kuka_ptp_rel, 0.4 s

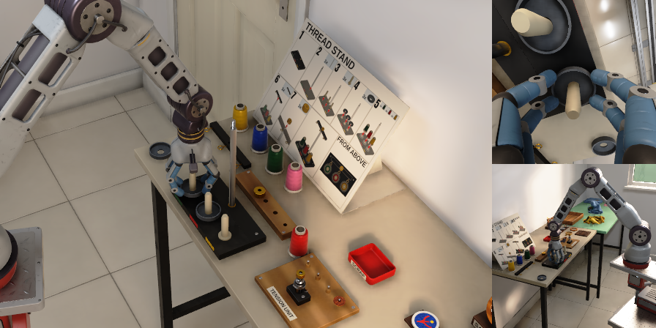R joints 64 40 110 0 30 -150, 504 -472 43, 0 0 -100, 6 100 0, 40, tips 19 -28 146, 18 28 146, -18 28 146, -18 -29 146. Torso joints 421. Camera -892 -281 1363, 73 -17 -66, -20 -98 3

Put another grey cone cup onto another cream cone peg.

PTP_REL {A1 0.00, A2 0.61, A3 0.00, A4 -0.01, A5 -0.61, A6 0.01}
GRIP(43.1)
SET_thumb({thumb_x 1.1, thumb_y -13.1, thumb_z 3.1})
SET_index({index_x -1.0, index_y 17.1, index_z 5.0})
SET_middle({middle_x -1.0, middle_y 18.1, middle_z 5.0})
SET_ring({ring_x -1.0, ring_y -18.1, ring_z 5.0})
